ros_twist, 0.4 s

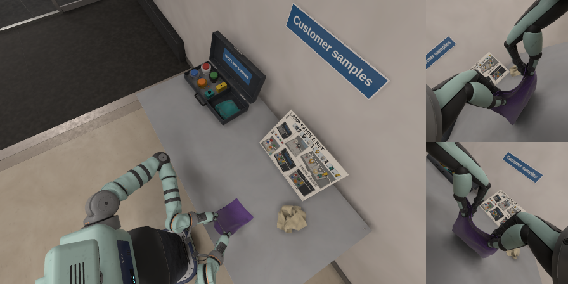R 459 -13 152, 29 32 -90, 80 44 41, 0, tips 12 31 106, 17 43 106, 2 43 106. L 440 64 153, 42 -13 -90, -91 -1 -42, 0, tips 13 -31 106, 17 -42 105, 5 -43 107. Base. Camera 413 -33 1207, 14 41 -90, 94 -35 -2

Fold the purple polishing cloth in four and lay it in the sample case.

right_twist: {linear: {x: 0.052, y: 0.016, z: 0.120}, angular: {x: 0.03, y: -0.02, z: 0.00}}
right_gripper: {position: 0.000}
right_thumb: {thumb_x: 0.000, thumb_y: 0.000, thumb_z: 0.000}
right_index: {index_x: 0.000, index_y: 0.000, index_z: 0.000}
right_middle: {middle_x: 0.000, middle_y: 0.000, middle_z: 0.000}
left_twist: {linear: {x: 0.049, y: 0.015, z: 0.120}, angular: {x: 0.00, y: 0.00, z: 0.00}}
left_gripper: {position: 0.000}
left_thumb: {thumb_x: 0.000, thumb_y: 0.000, thumb_z: 0.000}
left_index: {index_x: 0.000, index_y: 0.000, index_z: 0.000}
left_middle: {middle_x: 0.000, middle_y: 0.000, middle_z: 0.000}
cmd_vel: {linear: {x: 0.000, y: 0.000}, angular: {z: 0.000}}
